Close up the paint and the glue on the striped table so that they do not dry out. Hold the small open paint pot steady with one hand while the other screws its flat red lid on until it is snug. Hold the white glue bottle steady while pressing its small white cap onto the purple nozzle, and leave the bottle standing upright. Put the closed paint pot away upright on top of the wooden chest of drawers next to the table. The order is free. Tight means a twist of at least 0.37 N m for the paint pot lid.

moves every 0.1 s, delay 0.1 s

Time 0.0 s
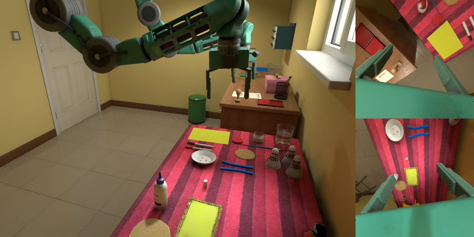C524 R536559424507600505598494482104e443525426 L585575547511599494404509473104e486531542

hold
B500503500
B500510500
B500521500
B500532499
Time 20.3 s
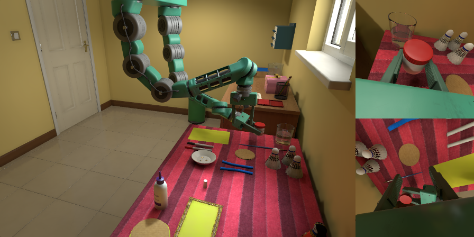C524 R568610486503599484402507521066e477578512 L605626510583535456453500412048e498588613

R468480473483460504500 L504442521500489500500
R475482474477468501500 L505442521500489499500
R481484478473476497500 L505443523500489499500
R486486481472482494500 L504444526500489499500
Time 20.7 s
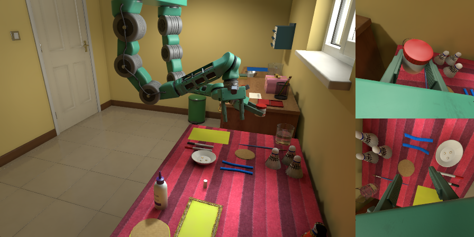C524 R558604477512593464403504478066e466581514 L606606517588534466464500407048e496588615

R489486482472486491500 L506452535500488500500
R491486483472487490500 L508468547500488500500
R493486486472488488500 L510484558500488500500
R494487489474488487500 L509495563501488500500
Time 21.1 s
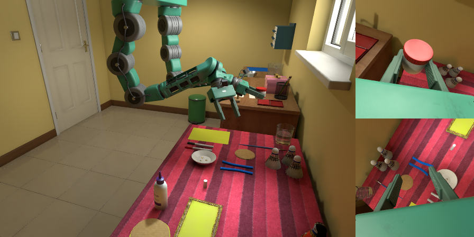C524 R553598470532571437410502457066e448585517 L609590532592535480479499402048e495588617

R496487491475488485500 L509498564501489499500
R497486492476488484500 L509499563500489499500
R498487494476488483500 L509500564500489499500
R498486495477487483500 L508500564500489500500
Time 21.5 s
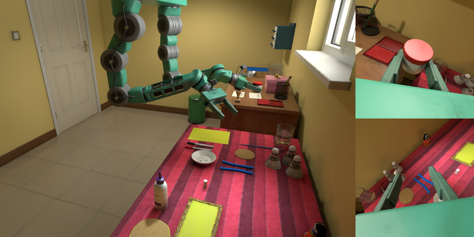C524 R552592467554539425418503443066e427585518 L612589557594535493493500400048e489589625

R499487497479484483500 L508500563500489500500
R499488499482480485500 L508500562500489500500
R500492502487477488500 L508500562501489499500
R501495505492475491500 L507500558501490499500
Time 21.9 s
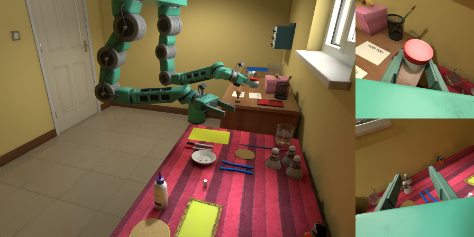C524 R551587466575506434434501425066e412581522 L615589582594535506507500400048e482589631

R502498506496474495500 L507500556500490500500
R502500506498472498500 L507499556500490500500
R502498506499472499500 L507499558500490500500
R501497507499472502500 L507500559500490500500
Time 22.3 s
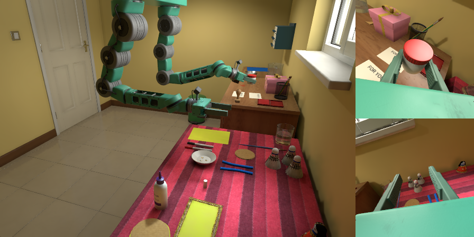C524 R552587468594499465465500406066e410579536 L618589604592535519520500402048e477589633

R500501508500473509500 L507500561500489499500
R499504507499475516500 L507502563500489500500
R498507505499479522500e532514487 L507505562501489500500
R498509504498483525500e529514479 L506512560501489500500
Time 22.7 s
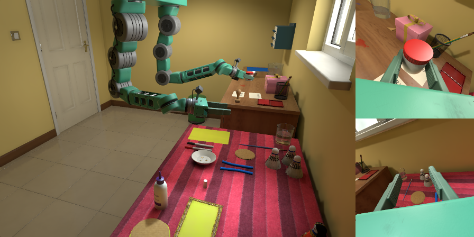C524 R551587472599512500500498400066e423582541 L621590629588535531533500406048e475589631

R497509503498486526500e527513473 L506520558500489500500
R497507502498489524500e524509472 L505529555500489500500
R497505501498492520500e521507475 L505532549500489500500
R498503501498494514500 L503533541501491500500
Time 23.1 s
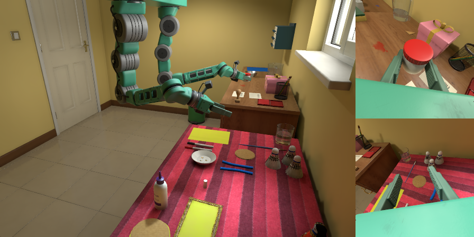C524 R550590473589543516518499402066e433587533 L623599651583535544547500412048e477590629

R498503501499496509500 L503527532500493500500
L501521523500495500500
R500500500500499502500 L501513514500496500500
L500506507
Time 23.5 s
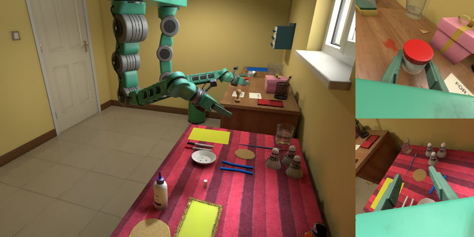C524 R549591473583553519523500403066e437588527 L624608663579535551555500416048e480591628

hold
hold
hold
L500505499
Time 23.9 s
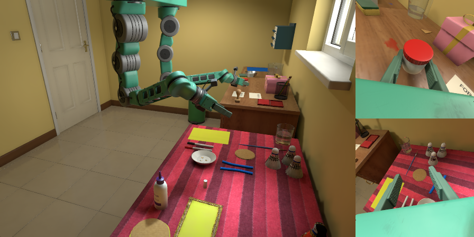C524 R549591473582553520523500403066e438588527 L624609665578535552556500417048e481591628

R500500500 L501511499
L500515500
L500514500
L500511500
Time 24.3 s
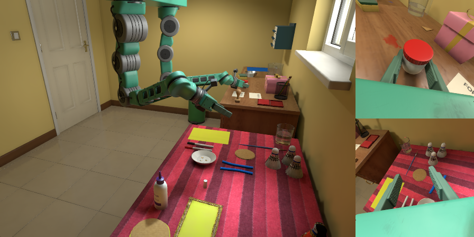C524 R549591473582553519523500403066e438588527 L624614664578534552556500417048e481591628

L500508500
L500504500
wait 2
L499503500500500500518
R500500500
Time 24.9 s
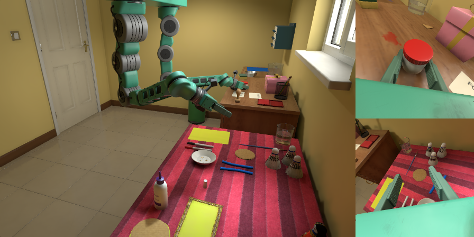C524 R549591473582553519523500403066e438588527 L625616664578534552556500417048e481591628

hold
hold
hold
hold
hold
